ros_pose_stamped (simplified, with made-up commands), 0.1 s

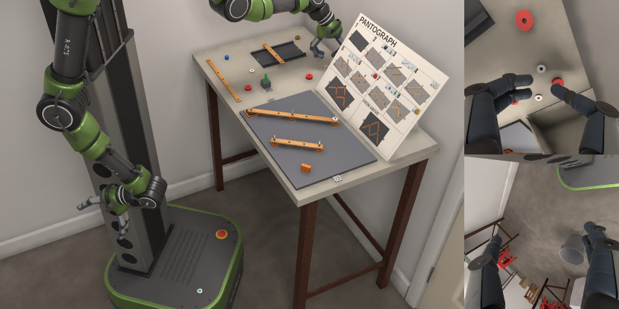R -82 -237 718, -52 -11 -85, 85 -6 -52, 126, tips 0 -75 146, 12 74 147, -12 74 147. L 453 594 852, 4 0 -100, 99 10 4, 25, tips 0 22 130, 12 -20 131, -12 -21 131. Base. Camera 608 -1019 1869, -23 69 -69, 96 29 -4
right_pose: {position: {x: -0.0815, y: -0.2373, z: 0.7180}, orientation: {x: -0.689, y: -0.670, z: 0.236, w: 0.148}}
right_gripper: {position: 0.1261}
right_thumb: {thumb_x: 0.0000, thumb_y: -0.0748, thumb_z: 0.1456}
right_index: {index_x: 0.0115, index_y: 0.0736, index_z: 0.1467}
right_middle: {middle_x: -0.0115, middle_y: 0.0736, middle_z: 0.1467}
left_pose: {position: {x: 0.4532, y: 0.5937, z: 0.8521}, orientation: {x: 0.672, y: 0.740, z: 0.013, w: 0.014}}
left_gripper: {position: 0.0251}
left_thumb: {thumb_x: 0.0000, thumb_y: 0.0217, thumb_z: 0.1299}
left_index: {index_x: 0.0115, index_y: -0.0203, index_z: 0.1308}
left_middle: {middle_x: -0.0115, middle_y: -0.0207, middle_z: 0.1308}
base: {forward: 0.0000, left: 0.0000, turn_left: 0.000}

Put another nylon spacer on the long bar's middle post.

right_pose: {position: {x: -0.0814, y: -0.2373, z: 0.7181}, orientation: {x: -0.689, y: -0.669, z: 0.236, w: 0.148}}
left_pose: {position: {x: 0.4535, y: 0.5974, z: 0.8343}, orientation: {x: 0.672, y: 0.740, z: 0.013, w: 0.014}}
left_gripper: {position: 0.0249}
left_thumb: {thumb_x: 0.0000, thumb_y: 0.0219, thumb_z: 0.1300}
left_index: {index_x: 0.0115, index_y: -0.0204, index_z: 0.1308}
left_middle: {middle_x: -0.0115, middle_y: -0.0202, middle_z: 0.1302}
base: {forward: 0.0000, left: 0.0001, turn_left: 0.000}
